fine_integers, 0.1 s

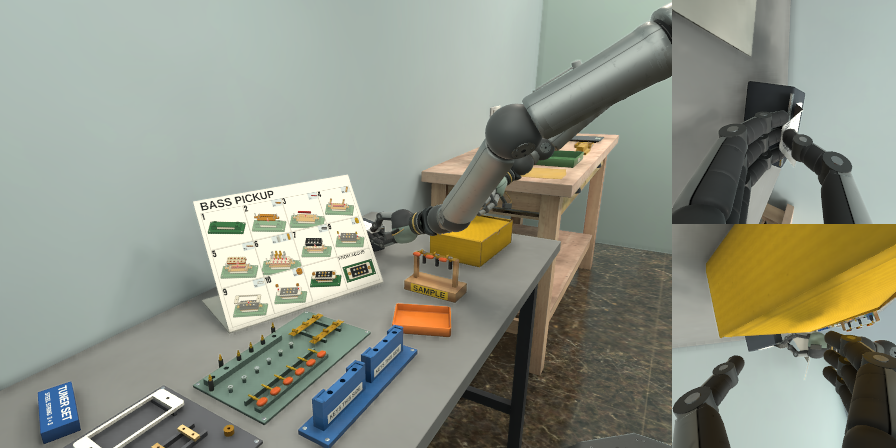R 613 -138 113, 43 78 -45, -81 55 20, 92, tips 0 -56 145, 23 54 147, 0 54 147, -23 54 146. L 779 129 79, 93 -14 -34, 33 -5 94, 0, tips 0 7 144, 23 -4 145, 0 -8 147, -23 -2 145. Base. Camera 111 1217 516, 57 -76 -31, -81 -59 -4
61299,-13831,11326,-8785,19470,7928,9226,0,-5602,14483,2303,5359,14656,0,5394,14684,-2303,5381,14643,77892,12856,7945,15445,13209,9331,0,0,699,14435,2303,-433,14536,0,-782,14702,-2303,-228,14513,0,0,0

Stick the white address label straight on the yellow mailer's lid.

61326,-13937,11410,-9139,19618,7693,8172,0,-5009,14483,2303,4912,14656,0,5046,14684,-2303,4815,14642,77671,12971,8330,15445,13215,9326,0,0,190,14191,2303,-404,14485,0,-288,14518,-2303,-167,14484,0,3,0
